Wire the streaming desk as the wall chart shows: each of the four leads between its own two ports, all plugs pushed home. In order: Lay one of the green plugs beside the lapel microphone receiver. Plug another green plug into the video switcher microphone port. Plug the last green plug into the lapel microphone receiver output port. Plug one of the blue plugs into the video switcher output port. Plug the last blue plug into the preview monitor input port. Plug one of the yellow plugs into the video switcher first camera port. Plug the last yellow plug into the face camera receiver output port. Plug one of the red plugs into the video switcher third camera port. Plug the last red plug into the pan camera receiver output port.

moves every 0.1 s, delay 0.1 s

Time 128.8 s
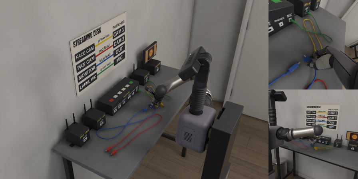C534 R530782621454589495548529583000t517532605i519552607m504534554r492532549e607718627

R501510499
hold
hold
Rt498500499
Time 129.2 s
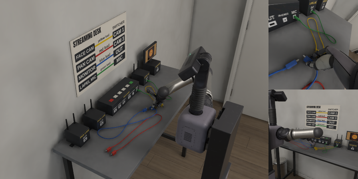C534 R531786621454589492541529586000t517532605i519552607m504534554r492532549e610721627

Rt496497499
Rt496496499
Rt497499498
Rt499505498
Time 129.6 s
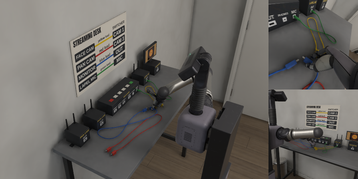C534 R531786621454589492541529586002t514527605i519549607m504534554r492532549e610721627

Rt501510498i500497500
R499499499
R498500500t504507499
Rt506505499i500494499
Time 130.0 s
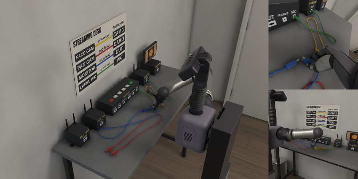C534 R531786621454589492541529586000t514530604i519550607m504534554r492532549e610721627

Rt506504499
R499500499t505504499
hold
Rt501506498i499496499
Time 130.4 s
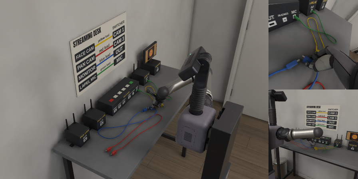C534 R531786622454589492541529586000t519529605i520549607m504534554r492532549e609721627

Rt502491500i498504501
Rt502492499
Rt500492499
Rt497496500i498504501
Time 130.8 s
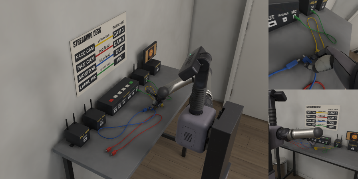C534 R531786621454589492541529586007t521523605i518551608m504534554r492532549e609721627

Rt496500500i499504500
Rt497502500
Rt498503500i500504500
Ri500504500
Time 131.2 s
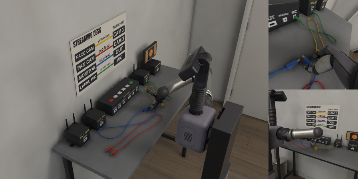C534 R531786621454589492541529586010t517521604i517553608m504534554r492532549e609720627

Ri501504500
Ri501504500
Ri501504500
Ri501504500
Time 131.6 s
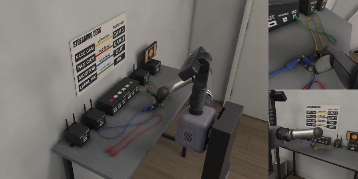C534 R531786621454589492541529586010t516522604i518556607m504534554r492532549e609721627

Ri500504500
hold
R500495499501501499500i499504499
R500487498502501499500
R499482496506503496500i499501499
R498485492512507491500i500496499
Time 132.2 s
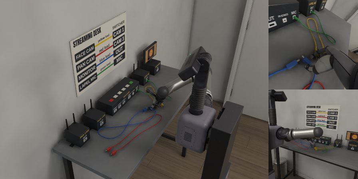C534 R531783621455589494543528586012t516522604i517560606m504534554r492532549e608718627

R497490490517511487500
R497495488521513485500
R497497487522514484500
R497498486523514484500i500499500e418473473
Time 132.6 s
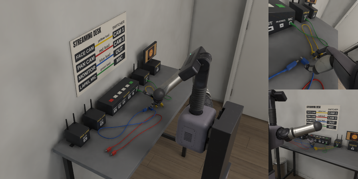C534 R531780619467594513554507584010t516522604i517556605m504534554r492532549e592708626

R497497486523514484500e418475462
R497497487523514483500e422480454
R498497489519511486500e440488459
R498498493511507492500e465495473
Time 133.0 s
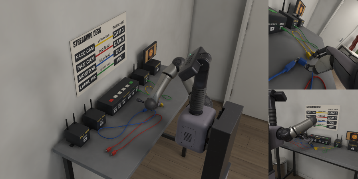C534 R531780616491590543565473571010t516522604i517556605m504534554r492532549e563700615

R500499497505503497500e486499489
hold
hold
hold
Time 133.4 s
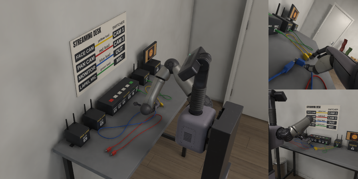C534 R531779615500585552567461563010t516522604i517556605m504534554r492532549e554699608

hold
Rt501508500i500506500
Rt501512499
Rt501512498i500507500
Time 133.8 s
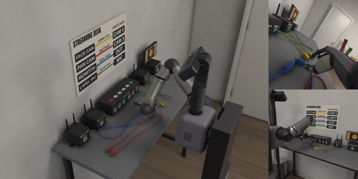C534 R531779615500585552567461563009t517524604i517557605m504534554r492532549e554699608

Rt502513496i500507500
Rt501510497i500506500
hold
hold
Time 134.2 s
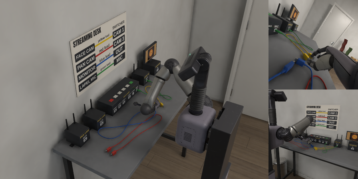C534 R531779615500585552567461563000t518540601i518566605m504534554r492532549e554699608

hold
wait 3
R501500498
hold
hold
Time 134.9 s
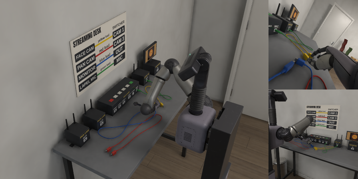C534 R531779615500585552567461563000t518542601i518567605m504534554r492532549e554699608

hold
R500502500497494503500e505492498
R500505500494489505500e510487497
R501508500493487506500e512488500
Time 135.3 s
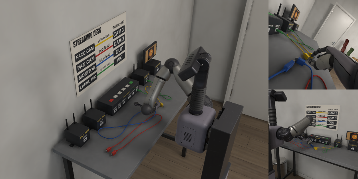C534 R531780615495587549564465568000t518542601i518567605m504534554r492532549e555697608

R502510499494489505500
R501513499496493503500
R500515499498496502500
R501513500
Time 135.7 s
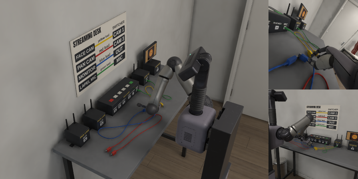C534 R531784615486589544559472576000t518542601i518567605m504534554r492532549e558696609

R501509501
R502505501
hold
hold
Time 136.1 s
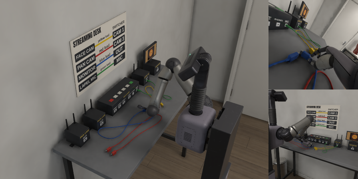C534 R531787615485589543558472577000t518542601i518567605m504534554r492532549e556698609

hold
Ri500494500
Ri501496501
Ri500496501
Ri500496500
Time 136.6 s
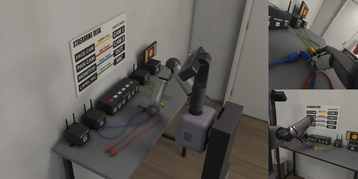C534 R531788615485589543558472577000t518542601i518564606m504534554r492532549e556698609

Ri500494500
Ri500494500
Ri500494500
Ri500493499
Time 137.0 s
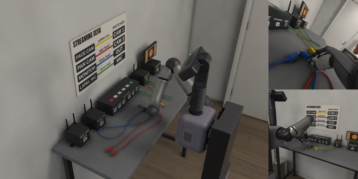C534 R531787615485589543558472577000t518542601i518558606m504534554r492532549e556698609

Rt501500500i500493499
Rt501501500
Rt501502500
Rt500504499
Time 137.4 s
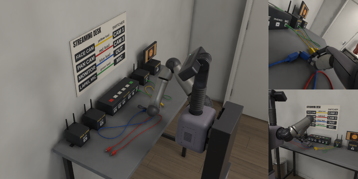C534 R531787615485589543558472577000t519541602i518556606m504534554r492532549e556698609

Rt500505498
R499498500t500505498
R499487500499500500500
R498476501497500501500
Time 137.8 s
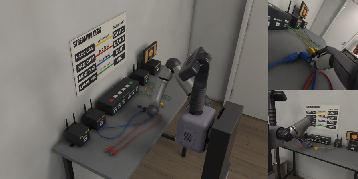C534 R531787615485589543558472577000t519541602i518556606m504534554r492532549e556698609

R496472504492500504500
R493474508487500507500
R490479512482499511500
R488482515479498513500
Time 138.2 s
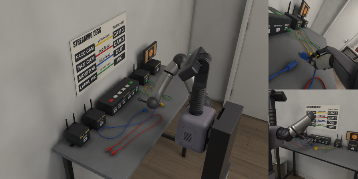C534 R529778617480592533559484579000t519542602i518556606m504534554r492532549e567692611

R488486516478498514500
R488488515478498513500
R488492515478499514500
R487495515478499514500
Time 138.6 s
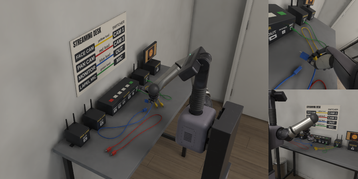C534 R525774622465593507558516580000t519542602i518556606m504534554r492532549e587694618

R487498516478499515500
R487499515478498515500
R487501515478498515500
R487503515478499515500
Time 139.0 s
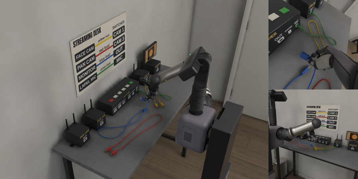C534 R520773627449584482551547572000t519542602i518556606m504534554r492532549e601703623

R487505515478499515500
R487508515479499515500
R487511515479499516500
R487514514479499516500
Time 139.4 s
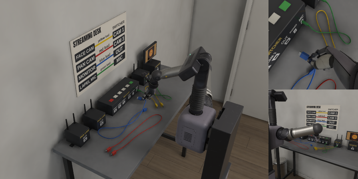C534 R515775632435566461539572557000t519542602i518556606m504534554r492532549e607713626

R487515514479499517500
R488516514480499516500
R491511510487500511500
hold
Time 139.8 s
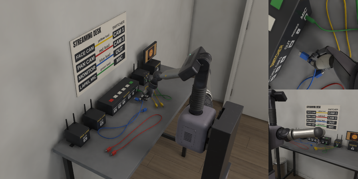C534 R510779636426540446522590537000t519542602i518556606m504534554r492532549e607720628

hold
hold
hold
hold
R497501503494500501500
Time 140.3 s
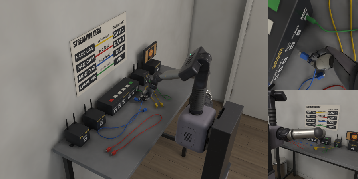C534 R509780637424537446520592534000t519542602i518556606m504534554r492532549e607722628

R493502507489500502500
R490502510486501503500
R489501510487501503500
R489500508491501502500
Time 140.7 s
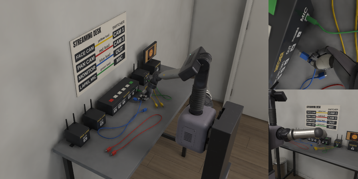C534 R507780640423528442518596522000t519542602i518556606m504534554r492532549e601723629

R491500505495500501500
R494499502
hold
hold
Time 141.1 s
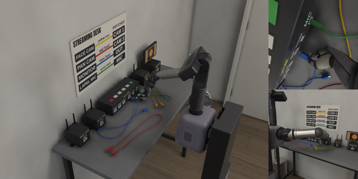C534 R504781642423523441517597516000t519542602i518556606m504534554r492532549e598723629

R500500499
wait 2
R500499499
hold
R498499500499500500500
R496499502498500501500
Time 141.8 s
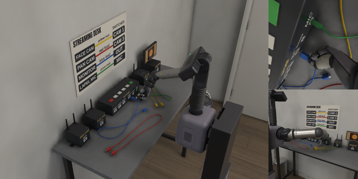C534 R504781642423523441517597516000t518542602i518556606m504534554r492532549e598723629

R495499502
R495499502
R495499502
R494499502
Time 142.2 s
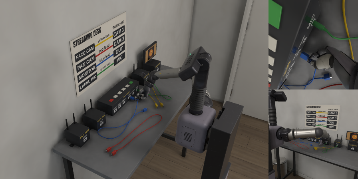C534 R503781643423521440516598514000t518542602i518556606m504534554r492532549e596724630

R493499502
R493499503
R492499504
R491499504t503500499
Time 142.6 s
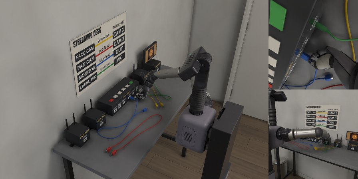C534 R501781644423521440516598514000t517542602i518556606m504534554r492532549e593724630

R490499504t505500499e493504500
R490498504e495505500
R491499504t505502498e496505500
Rt504503498
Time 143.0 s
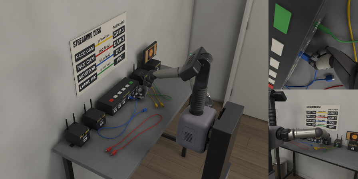C534 R500781645423521440516598514000t517541601i517556606m504534554r492532549e591725630

R496499501t504505498
R498499500
R500499498
R502499498
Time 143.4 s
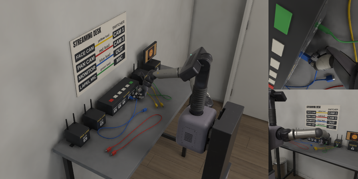C534 R500781645423521440516598514000t517541601i517556606m504534554r492532549e591725630

R501499498
Rt502502500
Rt502503500
Rt502504499
Rt501505498
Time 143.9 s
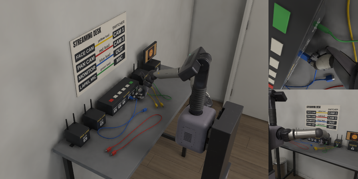C534 R500781644423521440516598514000t519541602i518556606m504534554r492532549e593725630

Rt502499500i500506500
Rt502496502
Rt501493503i499506500
Rt501491503i500507500
Rt501493502
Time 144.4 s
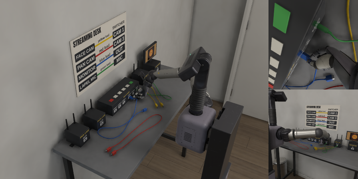C534 R500781644423521440516598514000t519538604i518561606m504534554r492532549e593725630

Rt499499500
hold
Rt498502499i500501499
hold
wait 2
